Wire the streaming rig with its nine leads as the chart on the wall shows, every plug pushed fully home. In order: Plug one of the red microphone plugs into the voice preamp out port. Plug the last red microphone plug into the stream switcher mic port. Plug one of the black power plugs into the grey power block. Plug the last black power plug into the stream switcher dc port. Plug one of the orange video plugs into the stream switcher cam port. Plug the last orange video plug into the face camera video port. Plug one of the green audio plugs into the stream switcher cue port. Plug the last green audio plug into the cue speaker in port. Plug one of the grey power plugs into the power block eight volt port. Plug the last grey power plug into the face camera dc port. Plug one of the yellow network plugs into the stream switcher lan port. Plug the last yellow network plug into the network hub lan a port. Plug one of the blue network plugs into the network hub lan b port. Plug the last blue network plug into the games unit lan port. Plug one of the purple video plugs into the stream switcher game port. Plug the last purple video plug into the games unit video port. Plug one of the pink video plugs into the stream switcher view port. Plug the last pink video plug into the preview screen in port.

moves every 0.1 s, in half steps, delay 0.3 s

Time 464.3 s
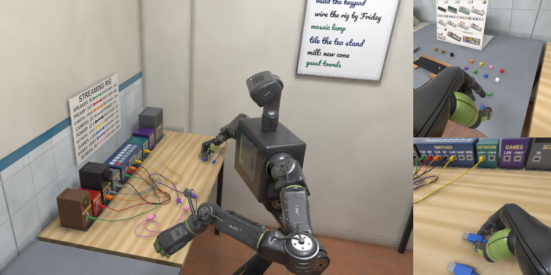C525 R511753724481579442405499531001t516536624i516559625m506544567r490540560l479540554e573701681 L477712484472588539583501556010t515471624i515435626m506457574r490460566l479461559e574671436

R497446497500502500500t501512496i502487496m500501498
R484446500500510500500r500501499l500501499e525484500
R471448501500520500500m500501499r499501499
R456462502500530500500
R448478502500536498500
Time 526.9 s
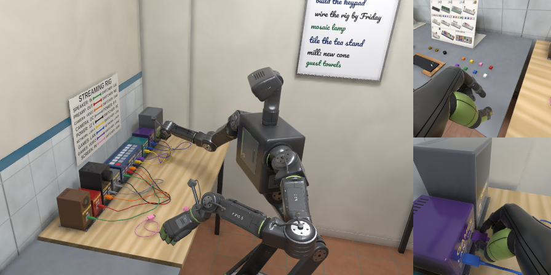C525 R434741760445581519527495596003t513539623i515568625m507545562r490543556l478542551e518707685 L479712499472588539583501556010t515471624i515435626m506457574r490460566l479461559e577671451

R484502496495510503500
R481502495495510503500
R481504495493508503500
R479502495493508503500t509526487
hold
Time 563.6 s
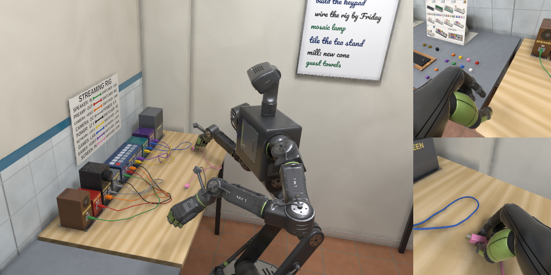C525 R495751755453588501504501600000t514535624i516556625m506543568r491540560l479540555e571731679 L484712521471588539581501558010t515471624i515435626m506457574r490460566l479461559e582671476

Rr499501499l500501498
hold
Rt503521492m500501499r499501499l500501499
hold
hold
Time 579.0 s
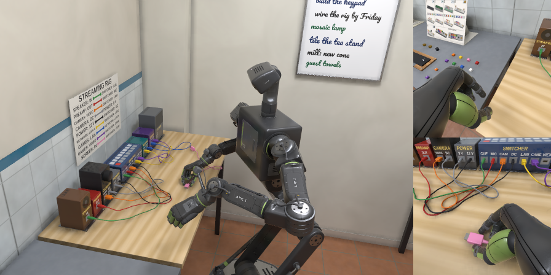C525 R488752651482579441404500529010t515530624i516567626m506543574r490540566l479539560e587707710 L484712521471588539581501558010t515471624i515435626m506457574r490460566l479461559e582671476

Rt502520493i503478492m500500497r500500497l501500497
Rt503528488i505471487
Rm500500497r500500497l501501497
Ri505471487m500500497r500500497l501500497
Rm500500497r500500497
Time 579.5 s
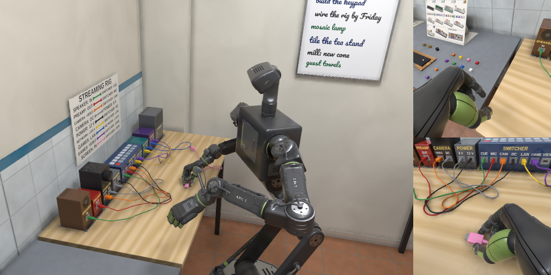C525 R488752651482579441404500529006t515532624i515563626m506543573r490540565l479539559e587707710 L484712521471588539581501558010t515471624i515435626m506457574r490460566l479461559e582671476

Rm500500497r500500497l500500498
R500500500
R496486501m500500497r500501497l500500498
R491468504500502500500
R481454512500506500500t503519493i502478491m500500497r500501498l500501498
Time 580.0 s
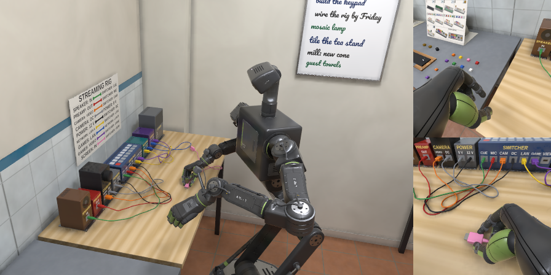C525 R488752651482579441404500529005t516534624i517563626m507544569r490540561l479539555e587707710 L484712521471588539581501558010t515471624i515435626m506457574r490460566l479461559e582671476

R472450522500512500500t502511497i500485496m500500497r500501498
R461452536500520500500m500501498l500501499
R452456548500526500500t502512496m500501498r499501499l500501499
R444454557500532500500t502514496i501486495m500501499r499501499
R440456562502534500500
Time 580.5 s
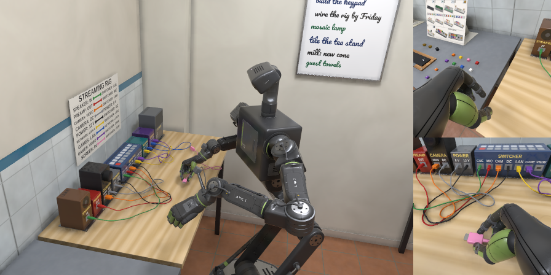C525 R484744653480579442406500534006t515533624i517563626m507544564r490541557l479540552e585707711 L484712521471588539581501558010t515471624i515435626m506457574r490460566l479461559e582671476

R440462562502538500500t502515496i502485495r500502499
R445468559502538500500t502514496i502487496l500501500e448532486
R453478553502538500500t502517495i503484495r500501500e449530482
R460488548502538499500t501515495i502486495e453532475
R468498542502540499500i502485495e459534466
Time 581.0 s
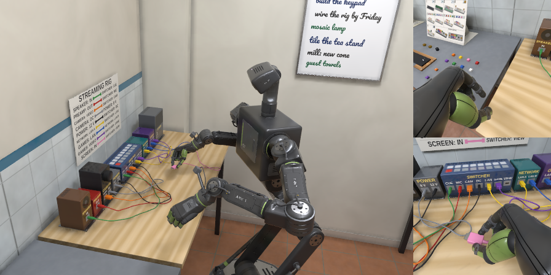C525 R469733669464579450420500560007t515532624i515562626m507545562r490542556l478541551e576714708 L484712521471588539581501558010t515471624i515435626m506457574r490460566l479461559e582671476

R473504539502540499500e461532464
R475506537502540499500t502518494i503482494e461528464
R475506537502538499500t502516495i503484495e457526465
R473506537500538498500t501513496i502486496e454522467
R473508539500540500500e452520468
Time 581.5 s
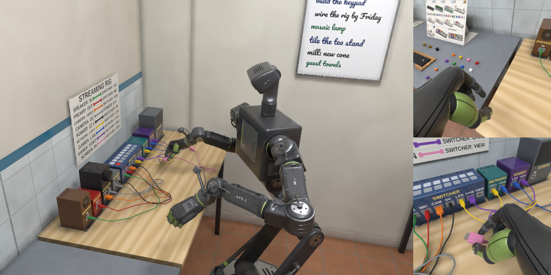C525 R458730682449580467446500584007t516532624i515563626m507545562r490543556l478542551e564723701 L483712521471588539581501558010t515471624i515435626m506457574r490460566l479461559e582671476

R473506537502540499500t501515495i502484495
R475506537502538499500t501513496i502486496
R473506537502538499500
R473508539500538498500
R469510538500538498500
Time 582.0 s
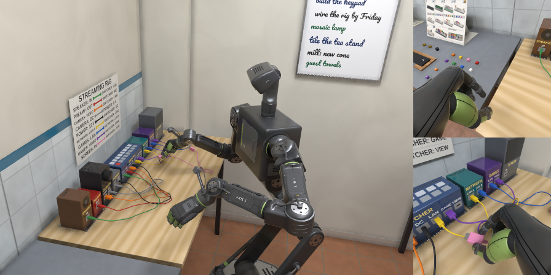C525 R451732693442580488480500598007t516532624i515563626m507545562r490543556l478542551e551728692 L483712521471588539581501558010t515471624i515435626m506457574r490460566l479461559e582671476

R465514537500536500500
R458524529502526500500t501516495i503483494e448492484
R456532523502514500500t501515496i503484495e459490492
R461532516500506500500t501517494i503481493e468492495
R471526510t502520493i504479492
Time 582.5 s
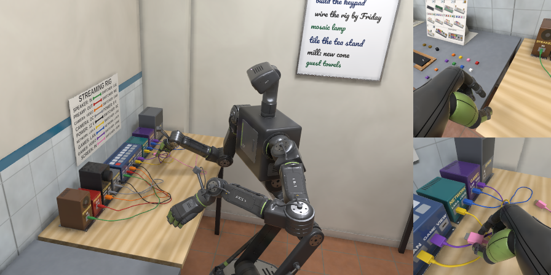C525 R442735704442581508514500599007t516532624i515563626m507545562r490543556l478542551e536730684 L483712521471588539581501558010t515471624i515435626m506457574r490460566l479461559e582671476

R487514505500500500500t502519493i503481493
Rt501513496i502486496
hold
hold
hold
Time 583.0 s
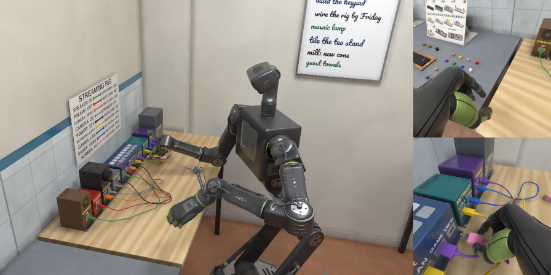C525 R433743708443581512521500598006t515532624i517562626m507545562r490543556l478542551e529728683 L483712521471588539581501558010t515471624i515435626m506457574r490460566l479461559e583671476

hold
hold
hold
hold
R491496504503504503500
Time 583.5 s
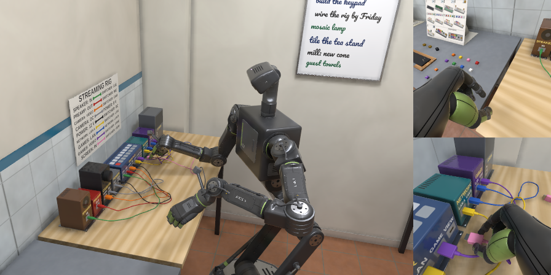C525 R433743708443581512521500598007t515532624i516563626m507545562r490543556l478542551e529728683 L483712521471588539581501558010t515471624i515435626m506457574r490460566l479461559e583671476

R480494506507506504500
R476494507507506504500
R478494507507506504500
R482496506
R485496505
R487498503
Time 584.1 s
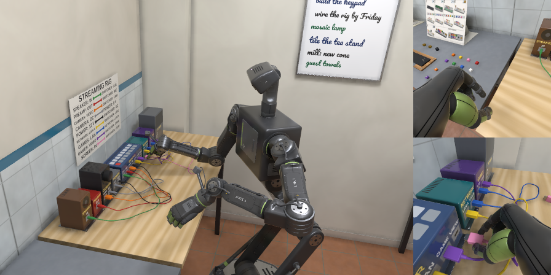C525 R430742709442580517524497597007t515532624i516563626m507545562r490543556l478542551e525727681 L483712521471588539581501558010t515471624i515435626m506457574r490460566l479461559e582671476

R489496504
R493496503500502502500
hold
R498500500t503516495i502483494
R498504501t504519494i503480493
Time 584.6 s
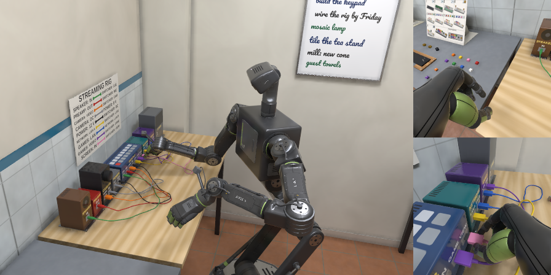C525 R425742710442579520526495596007t515532624i516563626m507545562r490543556l478542551e521726680 L483712521471588539581501558010t515471624i515435626m506457574r490460566l479461559e583671476

R495502503t504522492i504477491
R493498503t504524491i504475490
R493496503498502500500t505527489i505473488
Rt506528488i506472487
R496500501500500502500
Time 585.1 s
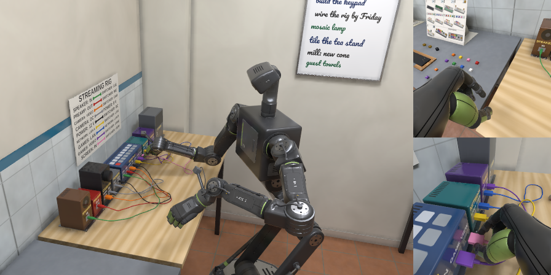C525 R425742710441578520527495596006t514532624i515563626m507545562r490543556l478542551e521725680 L483712521471588539581501558010t515471624i515435626m506457574r490460566l479461559e582671476

Rt506527489i505472488
hold
Rt507530487i506469486
R491500502502496500500t507531486i506467485
R487498501502494499500t507532485i506467484
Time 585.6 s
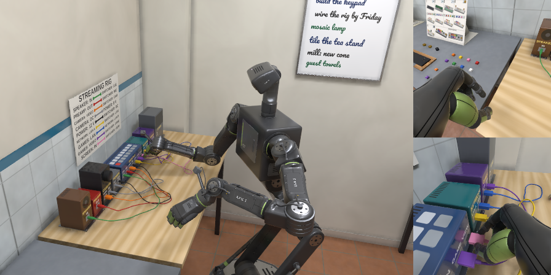C525 R425742710441578520528496596006t514533624i515563626m507545562r490543556l478542551e520725680 L484712521471588539581501558010t515471624i515435626m506457574r490460566l479461559e582671476

R485498503500498500500
R483500502498502501500
R482500500497506503500
R479500501497506503500
R477500501497504503500t506530486i507465483
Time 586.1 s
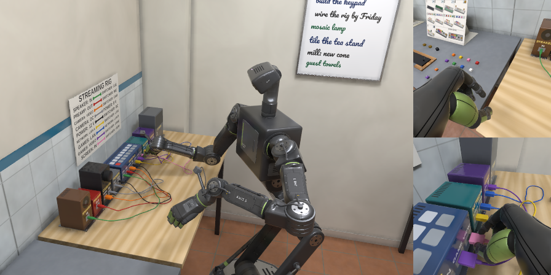C525 R424742710442579520527495596005t514534623i515563626m507545562r490543556l478542551e519725680 L484712521471588539581501558010t515471624i515435626m506457574r490460566l479461559e582671476

R477500501497504503500
R482500498
R484498496
R486500497500498502500
hold
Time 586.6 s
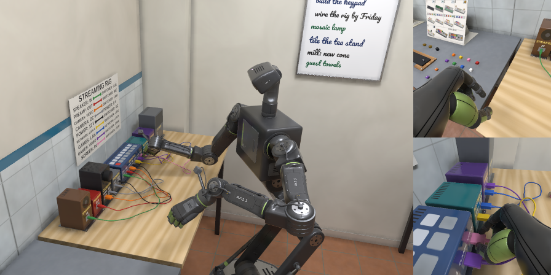C525 R422742710442579521532498595004t511535623i515564626m507545562r490543556l478542551e516724678 L484712521471588539581501558010t515471624i515435626m506457574r490460566l479461559e582671476

R490500500500496502500
R491500502502494500500
R493500503502492500500
R495500503502492500500
R495500503
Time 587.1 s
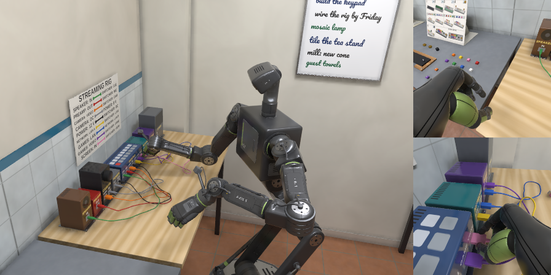C525 R422742710442579521532498595004t510535623i515564626m507545562r490543556l478542551e516724677 L484712521471588539581501558010t515471624i515435626m506457574r490460566l479461559e582671476

hold
hold
Rt503516495i503481494
Rt500501500i500499500
Rt500498500i500502500
Rt501496500i500504500
